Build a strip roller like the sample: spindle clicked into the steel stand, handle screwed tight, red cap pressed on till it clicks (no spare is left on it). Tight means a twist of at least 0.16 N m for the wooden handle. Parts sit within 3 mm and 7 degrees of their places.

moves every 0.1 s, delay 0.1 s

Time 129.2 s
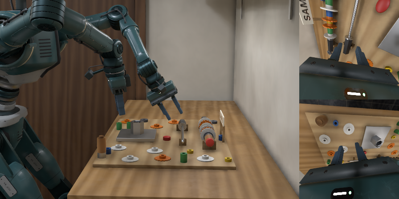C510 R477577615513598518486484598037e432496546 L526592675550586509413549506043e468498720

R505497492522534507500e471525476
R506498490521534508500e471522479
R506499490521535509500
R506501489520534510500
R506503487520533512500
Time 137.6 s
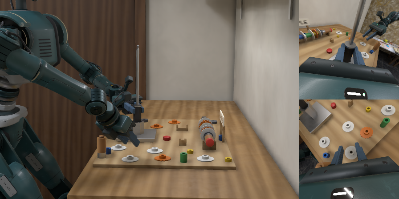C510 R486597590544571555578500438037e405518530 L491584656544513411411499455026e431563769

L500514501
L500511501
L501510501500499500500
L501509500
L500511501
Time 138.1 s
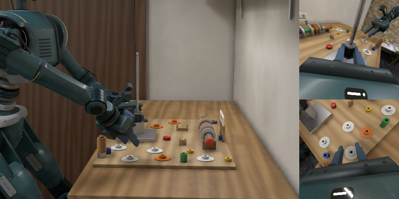C510 R486596590544571555578500438037e405518530 L491590656545513412411500455026e424571765

hold
hold
L501511501
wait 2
L501507501
L501503501
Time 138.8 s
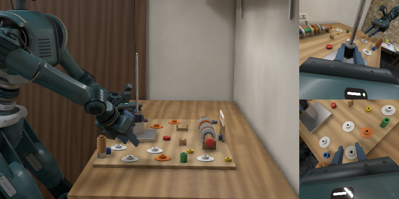C510 R486596590544571555578500438037e405518530 L491590656545512411411500455026e423572764

L501499501
L501496501
L501495501
hold
hold
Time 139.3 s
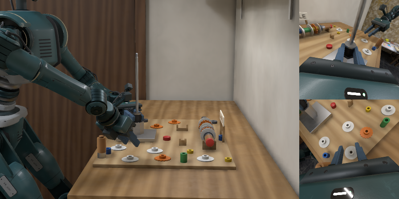C510 R486597590544571555578500438037e405518530 L491590656545513412411500455026e425571765

L501496501500500500517
L501497501
L499501500
hold
L500502500
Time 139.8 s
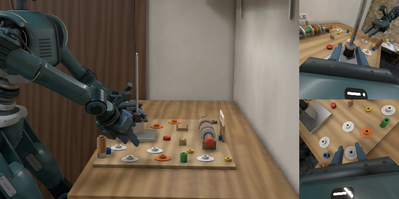C510 R486597590544571555578500438037e405518530 L491590656545513412411500455043e425570765

L500501502
L496500508
L492500517500500501507
L493501531503499503500
L496504542507497505500
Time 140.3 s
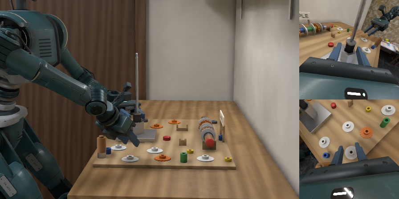C510 R486597590544571555578500438037e405518530 L489590662545515412411499454050e421570768

L502506548511496506500
L506508548513495508500
L507507543512495508500
L506507539511496507500
L506507536510496507500
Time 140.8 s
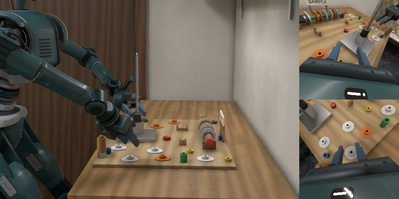C510 R486597590544571555578500437037e405518530 L491593689549540423416498446050e425539786

L506506535510496507500
L505506535510497506500
L505506535510497506500
L504505528508497505500
L503503517505498503500
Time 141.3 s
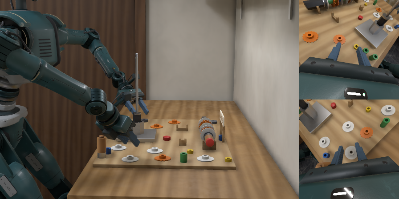C510 R486597590544571555578500438037e405518530 L494596706549556433420498440050e427523788

L502503511504499502500
L502502510504499502500
L502502511503499502500
L501502511503499502500
L501502510503499502500
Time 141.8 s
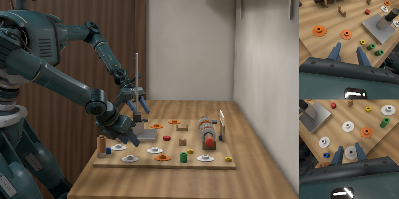C510 R486597590544571555578500438037e405518530 L495597712548563438422498438050e429515788

L502501510503499501500
L501501510502499501500
L502501511503499502500
L503502514504498503500
L502503517506497503500
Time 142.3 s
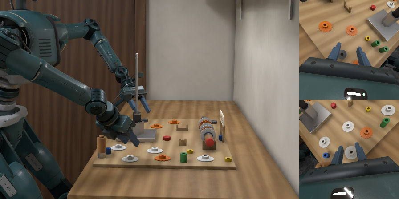C510 R486597590544571555578500438037e405518530 L496598719546568443423499436050e428512788

L501502514505497502500e491502505
L501501507e496502502
hold
L501500500
hold
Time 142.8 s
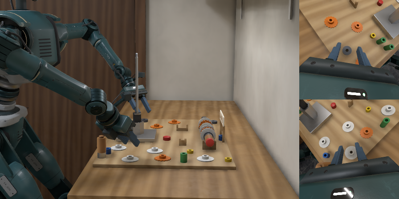C510 R486597590544571555578500437037e405518530 L496598722546571447425500434050e426512789

hold
hold
L501508499
L502516498e507511498
Re500500500 L502517498e504515498
L501514500500500500460
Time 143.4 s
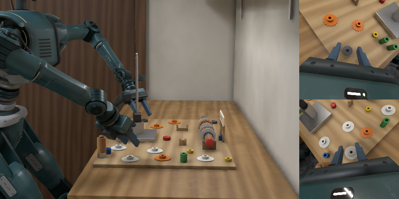C510 R486597590544571555578500438037e405518530 L496603722546571447425500434050e428514788

L500508500500500500460
L500503500500500500460
L500501500500500500462
hold
hold
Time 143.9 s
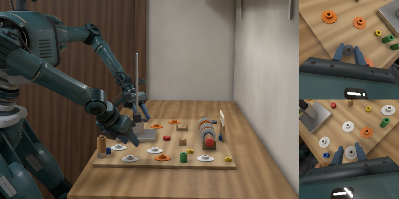C510 R486597590544571555578500437037e405518530 L497606722546571447425500434032e429518788

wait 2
Re500500501 L500492500e491503504
L500481499e484502507
L499469491e483499507
Re500500501 L498460482e485500506
L496457475
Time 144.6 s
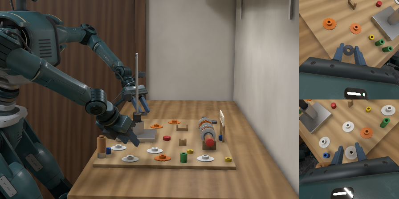C510 R486597590544571555578500437037e406518530 L496593718546571447425500434032e422518791

L494458470
L494458467
L493458466
L493459467500500500500
L493460468
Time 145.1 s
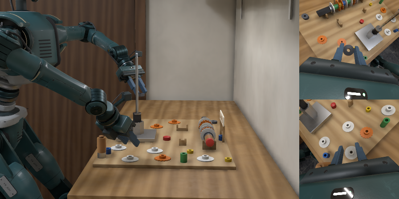C510 R486597590544571555578500438037e406518530 L492572702546571447425500434032e424515790

L494459467
L494459467e522480486
L493459467e523477483
L493459468e522476480
L494460468e521475479
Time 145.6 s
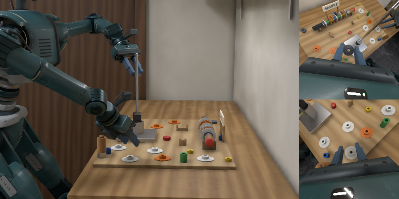C510 R486597590544571555578500438037e406518530 L488549684546571447424500435032e435506783

L494460468e520473475
L493460468500500499500
L494461469
L496470476
L497482485
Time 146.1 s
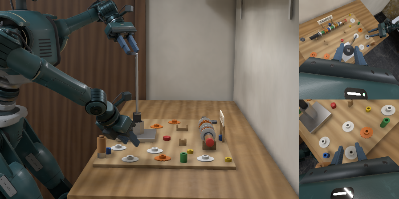C510 R486597590544571555578500437037e406518530 L485527666546571447424500435032e445491770

L498491493
hold
hold
hold
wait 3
R500505500 L505500494
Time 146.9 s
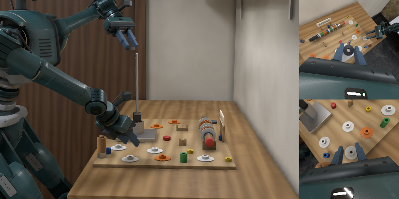C510 R486597590544571555578500438037e406518530 L484524664546571447424500435032e447488767

R500512499 L510499487
R499518498 L514499481
R499521499 L515500480e512494479
R499517500 L509505487
R500512500500500500463 L503510496
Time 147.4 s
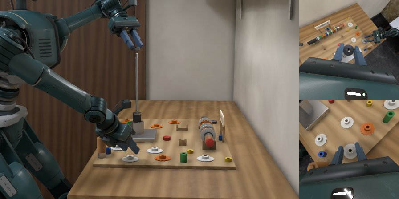C510 R486604590544571555578500438037e408521531 L489524657546571447424500435032e452486759

R500506499 L500513500
R500502500 L499515501
L499526500
L499537500
L499553500e510521497
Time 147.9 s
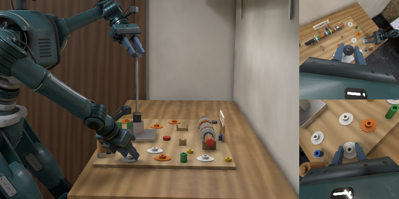C510 R486607590544571555578500438031e409523531 L490530655547570446424500435032e454489759

L500548500e509522496
L499546500e509524497
L498546500e509527496
L498546500e508530496
L498546500e506531498
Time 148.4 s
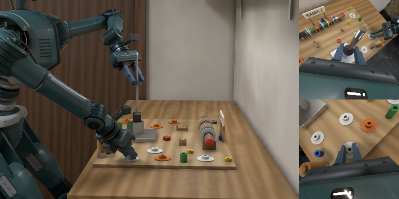C510 R486607590544571555578500438020e409523531 L490560656546571447425500434032e460506757

L498545500e505531496
L497540499500501501517e504527498
L497529499e502518497
L498516500500500501500
L501506501
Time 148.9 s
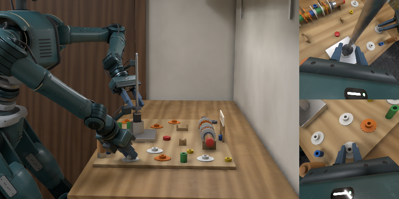C510 R486607590544571555578500438020e409523531 L490581655546571447424500435048e462518755

hold
hold
L500499500
hold
hold
hold
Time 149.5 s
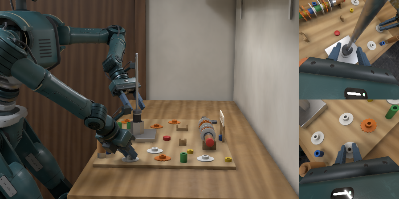C510 R486607590544571555578500438020e409523531 L490581656546571447425500434049e462519755

R500491500 L494499507
R500480501 L489498515500500500488
R499468509500501500500e489488496 L486502529
R498460519e489491497 L486507541
R498457527500502500500 L489511548
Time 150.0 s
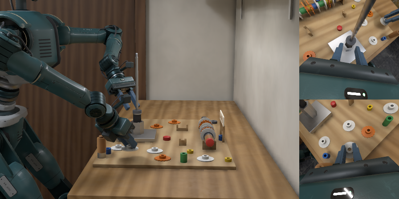C510 R485596593545571555578500437020e406519530 L485582665546571447425500434037e457519763

R498457532500503500500 L493514549
R498458534500503500500 L494516550
R498458534501503500500 L494516550500500501500e452506535
R497459534501503500500 L494515551e449503532
R497459534500503501500 L494515551e450500526
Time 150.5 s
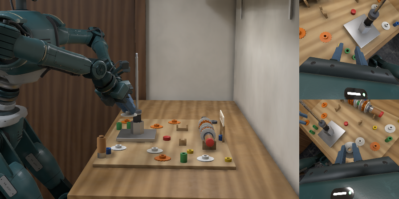C510 R484573610548570552574499433020e407513530 L481590693546571447425500434037e434521785

R498459534500503501500 L494515549e454499519
R498458534 L494515547
R497458534501502500500 L496511536500501500500
R497459533500503500500 L498507524
R498458533500503500500e523470520 L499504512
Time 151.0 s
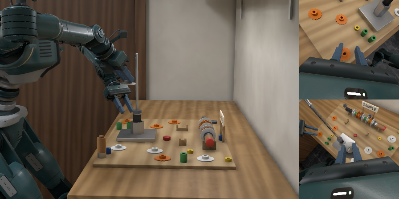C510 R483547631551571549570500429020e420500538 L478597718546571447425500434037e409520795

R498458534500503500500e522467523
R498459533500503500500e519468525
R498461531501502500500e515471525 L500500500
R498470525501502500500
R499480516
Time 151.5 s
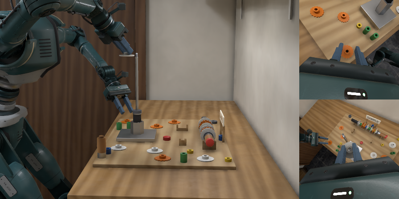C510 R482527647553571547567500426020e429486548 L478597719546571447424500435037e409520795

R500490507
R500497502
hold
hold
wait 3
R506501505
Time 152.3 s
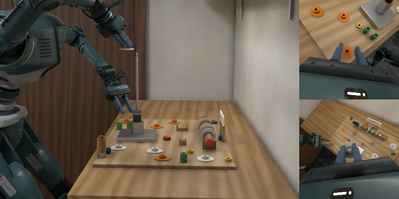C510 R481523650553570547566500425020e431482552 L478597719546571447424500435037e409520795

R512502512
R518502518
R520503519
R513507513
R505510505
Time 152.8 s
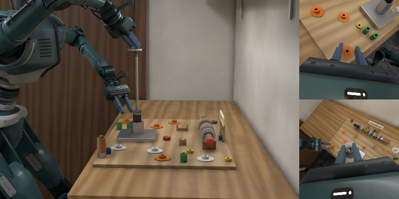C510 R489525658553571547566500425020e437482559 L478597719546571447424500435037e409520795

R501511500
R500514500
R500523500e504505501
R500533500
R499540500
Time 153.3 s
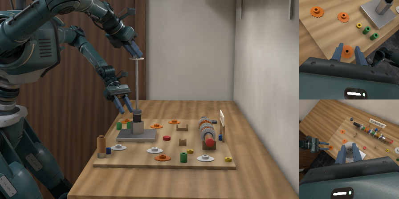C510 R490537658553570547566500425020e441486561 L478597719546571447424500435037e409520795

R499544500
R499546500e512525503
R500547500e512526504
R499546500
R499545500
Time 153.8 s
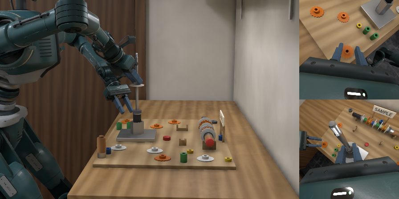C510 R490560658553570547566500425020e447497562 L478597719546571447424500435037e409520795

R499544500e508533504
R499540500500500501517e506527505
R499528500
R500515500
hold
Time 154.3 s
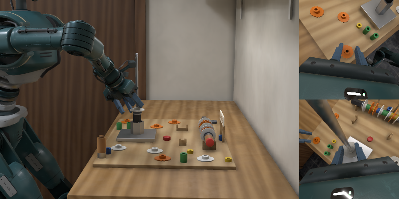C510 R490580658553571547566500425037e450513563 L478597719546571447424500435037e409520795

R500501500
hold
hold
R494499494
R489497487
R493492478
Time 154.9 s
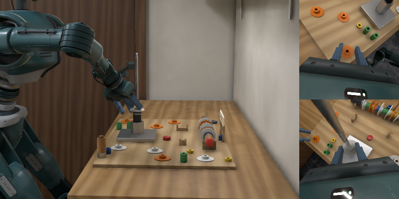C510 R488580656553571547566500425037e450514562 L478597719546571447424500435037e409520795

R502486469e479484476
R513483464e476476475
R521483462e476476479
R525490461e479481484
R525500462e482493485
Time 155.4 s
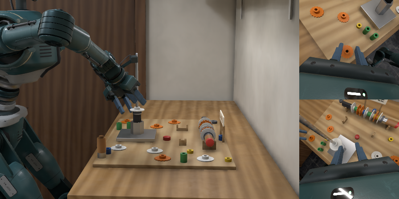C510 R493572638553571547566500425037e438506549 L478597719546571447424500435037e409520795

R526510461e485504486
R526518460e489512489
R526521461500500499500e491518490
R526522461e494520493
R525522461e496516496
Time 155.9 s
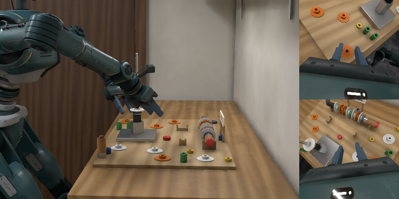C510 R508580616553570547566501425037e431508543 L478597719546571447424500435037e409520795

R526522461
R526522461
R525521462
R524522462499500500500
R523520465
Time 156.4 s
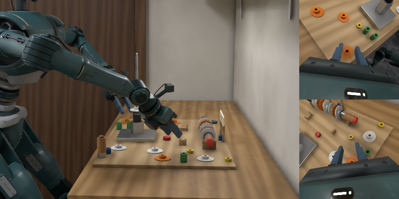C510 R522592594553571547566501425037e430521541 L478597719546571447424500435037e408521795

R517515474
R511510483
R506504492
hold
R500500500
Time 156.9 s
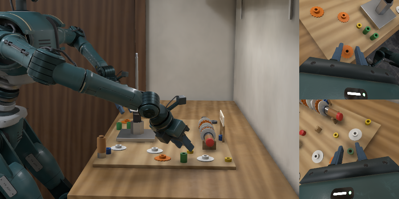C510 R529598584553571547566500425037e432531544 L478597719546571447424500435037e408521795

hold
hold
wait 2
R499505500
R499511499
R499514500
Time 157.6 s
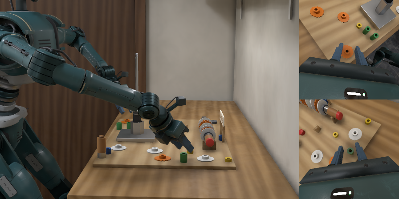C510 R528600584553571547566500425037e432531544 L478597719546571447424500435037e408521795

R500514500
R500512500
R500510500500501499463
R500507500
R500503500500500500500
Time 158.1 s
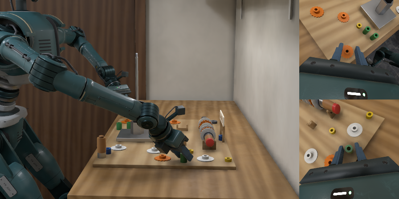C510 R528607584554570546566500425030e432536546 L478597719546571447424500435037e408521795

hold
hold
hold
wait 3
R500493500
R499484501
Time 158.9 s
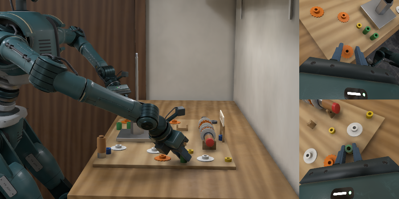C510 R528606584553571547566500425021e432535546 L478597719546571447424500435037e408521795

R496471507
R491464515
R485463523
R481465528e493468492
R479465531e495467494
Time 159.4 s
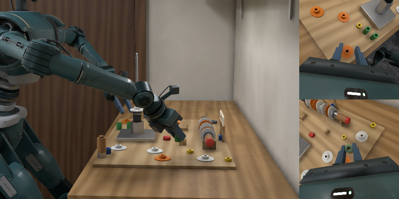C510 R523590592554571546566499425021e429525541 L478597719546571447424500435037e408521795

R479466532e496469497 Le499501500
R479468532
R479466531
R479466531
R479466531
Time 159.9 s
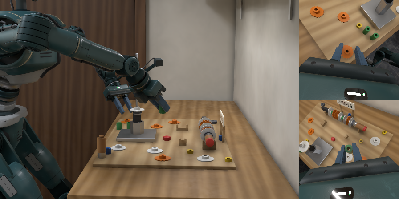C510 R511571609554570546566499425021e426508540 L478597719546571447424500435037e409520795

R480466531
R480467531
R479466532e503480507
R479466532500499501500e504478509
R480466531e505479510
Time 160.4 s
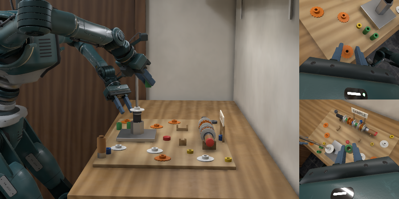C510 R500552626554570546566499425021e426498542 L478597719546571447424500435037e409520795

R480467531e506480512
R480467531e506478514
R480467531e505476516
R480467530
R481469528
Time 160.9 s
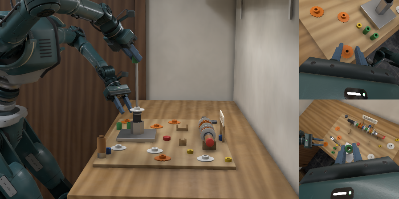C510 R487531645553571547566500425021e430483551 L478597719546571447424500435037e408520795

R486477522
R491486514
R496493506
hold
hold
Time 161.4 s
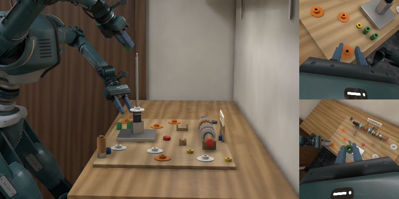C510 R483524652553571547566500425021e430478555 L478597719546571447424500435037e408520795

R501500500
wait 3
R506500506 L500509500
R513501512 L501517499
R517503515 L501518500
R516505514 L500515500500500500463
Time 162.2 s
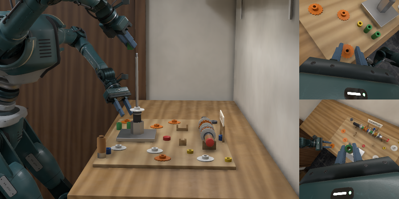C510 R486524655553571547566500425021e433478558 L478601719546571447424500435037e411521794

R509508508 L499509500
R503512502e504501503
R500516500e503502501 L500500500
R499520500e505505501
R500532500e509512501
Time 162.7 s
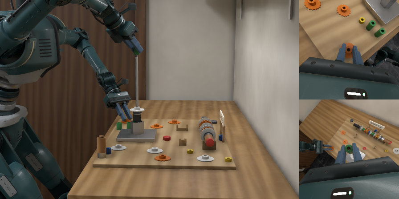C510 R490531658553571547566500425021e438479562 L478605719546571447424500435021e413523794

R500544500e513519502
R500548500e515525502
R499547500e516529503
R499548500e515531501
R500548500e514534502
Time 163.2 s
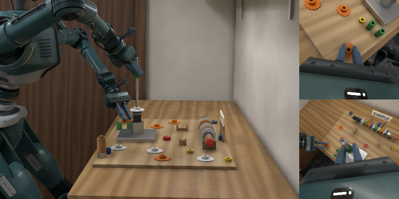C510 R490552658553571547566500425021e445490563 L478605719546571447424500435020e413523794

R500547500e512536502
R500543500500500500516e509533501
R499531500e506524503
R500516500
R500506500
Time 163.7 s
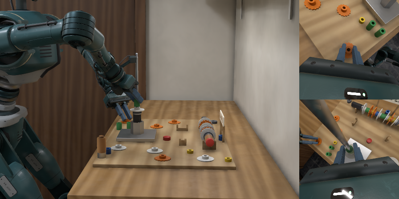C510 R490576658553571547566500425035e451508565 L478605719546571447424500435020e413523794

hold
hold
hold
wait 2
R495499495 L501492500
R489499487500501500500 L501482499
